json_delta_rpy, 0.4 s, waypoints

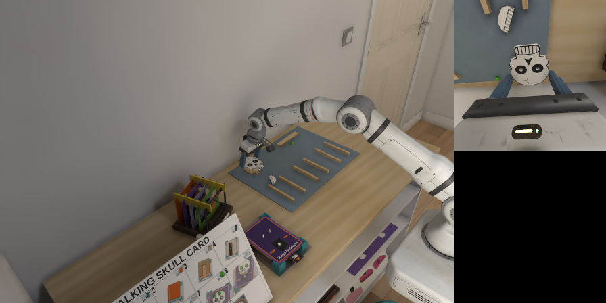R 810 114 95, 25 0 -97, 0 100 0, 78. Base. Camera -33 1005 1049, 59 -54 -59, -70 -71 -5

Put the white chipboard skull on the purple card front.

{"arm": {"position": {"x": -111.8, "y": 91.2, "z": 22.3}, "rotation": {"roll": 0.0, "pitch": 0.3, "yaw": -1.0}, "grip": 0.62}, "base": {"forward": -0.1, "left": 0.0, "turn_left": 0.0}}
